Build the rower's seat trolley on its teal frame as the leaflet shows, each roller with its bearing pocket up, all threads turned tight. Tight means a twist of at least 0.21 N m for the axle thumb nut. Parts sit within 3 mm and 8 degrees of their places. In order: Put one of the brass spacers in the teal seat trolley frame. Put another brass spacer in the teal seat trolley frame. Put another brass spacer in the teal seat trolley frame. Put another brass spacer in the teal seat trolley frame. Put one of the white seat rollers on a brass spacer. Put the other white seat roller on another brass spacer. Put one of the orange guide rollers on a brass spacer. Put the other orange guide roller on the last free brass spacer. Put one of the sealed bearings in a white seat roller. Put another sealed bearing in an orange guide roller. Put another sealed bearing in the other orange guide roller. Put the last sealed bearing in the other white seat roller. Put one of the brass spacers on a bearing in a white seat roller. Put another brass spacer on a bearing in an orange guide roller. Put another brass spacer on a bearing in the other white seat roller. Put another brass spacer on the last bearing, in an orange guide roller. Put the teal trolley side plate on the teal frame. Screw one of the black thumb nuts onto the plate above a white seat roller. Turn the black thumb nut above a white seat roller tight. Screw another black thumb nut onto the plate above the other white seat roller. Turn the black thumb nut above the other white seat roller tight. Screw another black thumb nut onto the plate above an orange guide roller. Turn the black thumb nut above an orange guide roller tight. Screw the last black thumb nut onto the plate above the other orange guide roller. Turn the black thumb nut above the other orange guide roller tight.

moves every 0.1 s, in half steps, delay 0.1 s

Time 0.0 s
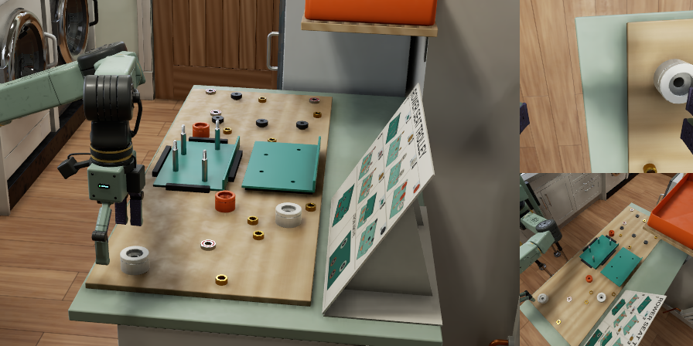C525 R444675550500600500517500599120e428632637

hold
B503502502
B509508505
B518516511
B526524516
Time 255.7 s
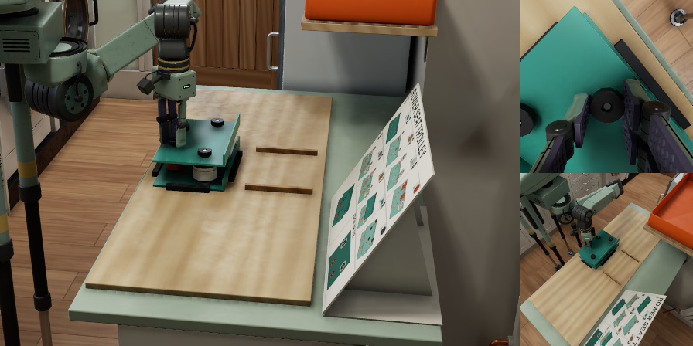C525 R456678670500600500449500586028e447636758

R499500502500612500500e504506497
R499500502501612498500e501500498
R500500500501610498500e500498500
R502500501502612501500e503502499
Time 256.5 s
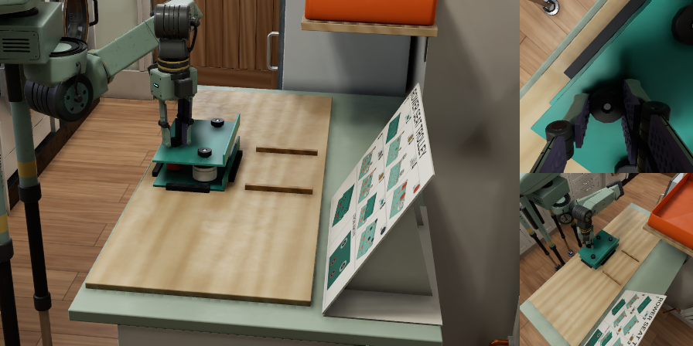C525 R456678670500600500587500548028e451641757

hold
hold
R502500501500454500510
R502500501500406500508
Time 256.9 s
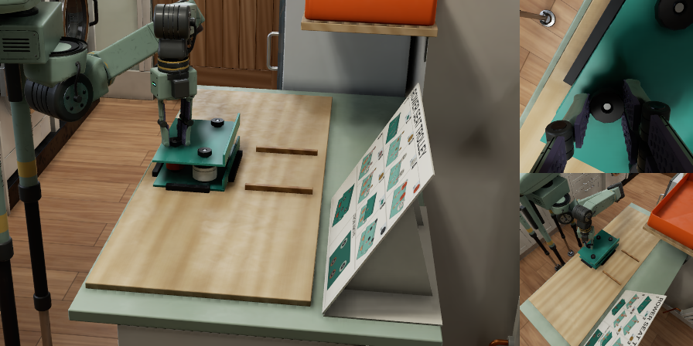C525 R456678670500600500583500556030e449640758

R500500500501390498500e451426508
R500498500501390498500
R500498500500388500500e471460503
R500500500498390499500e495496502
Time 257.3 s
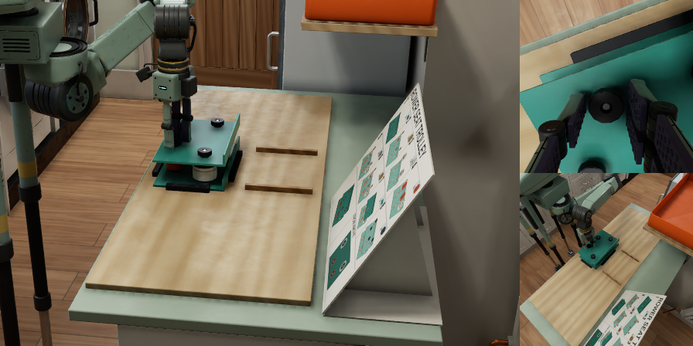C525 R456678670501600501524499597036e441626759

R502502501498390499500e505512503
R500500500500390500500e505508503
R500500500500388500500e497496501
R500500500500390500500e497498501
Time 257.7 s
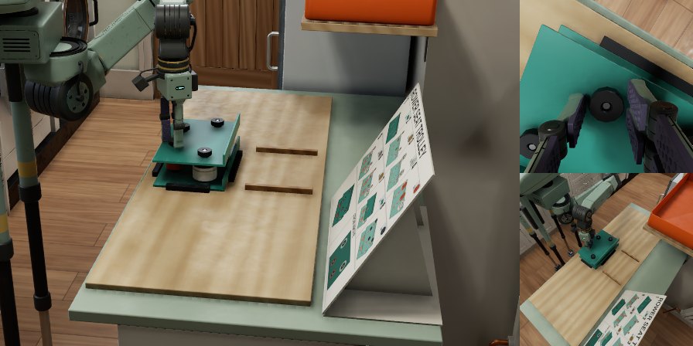C525 R456678670500600500444500583036e441627759

R500500500500390500500e501502503
R500500500498390499500e502504501
R500500500498392499500e497500501
R500500500500390500500e503504499
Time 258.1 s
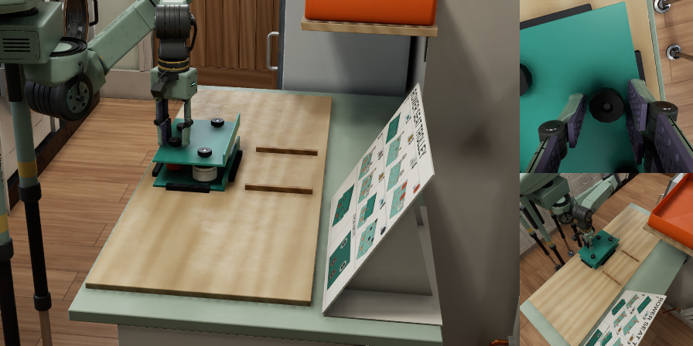C525 R456678670501600500401501515036e441627759

R500500500500390500500e503502499
R500500500500388500500e497496501
R500500500500386500500e497496501
R500500500500390500500e504506500
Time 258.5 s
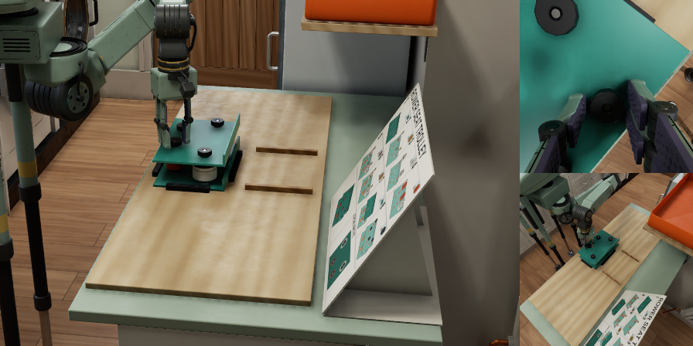C525 R456678670500600500431500428036e441627759

R500500500500392500500e504506500
R500500500500388500500e497496501
R500500500500392500500e493490501
R500500500500392500500e497496501
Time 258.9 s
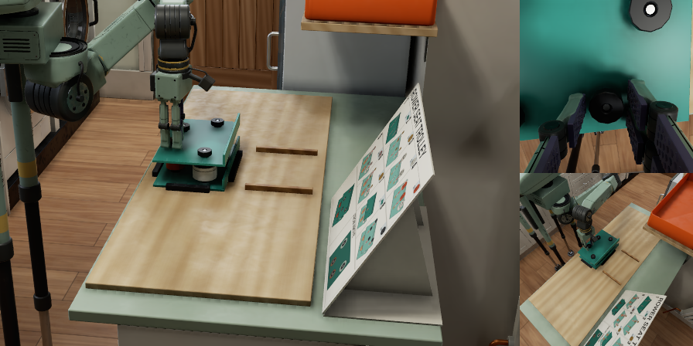C525 R456678670500600500495500400036e440627759

R500500500500388500500e504506500
R500500500500390500500e504506500
R500500500500390500500e491488500
R500500500500396500487e482476500
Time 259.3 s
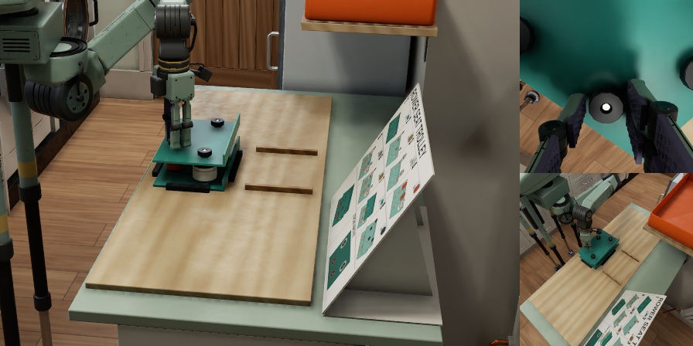C525 R456678670500600500570500429036e440626759

R500500500500434500500
R500500500500486500500e500500500
R501498498498544499500
R501500498500588500500e543558500
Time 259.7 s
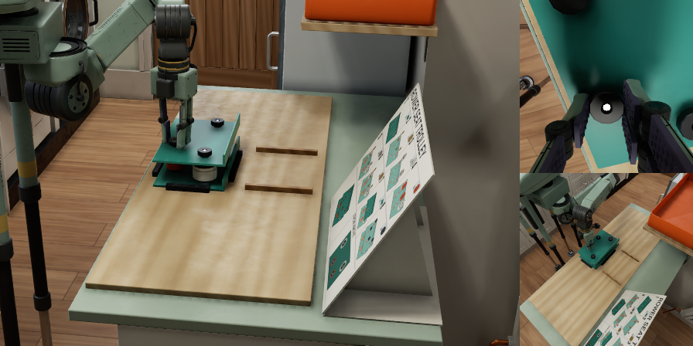C525 R456678670500600500589500455028e440626759

R501500498500608500494
R501500498500614500500e539554495
R501500498500612500500e512516499
R500500500500612500500e502504501
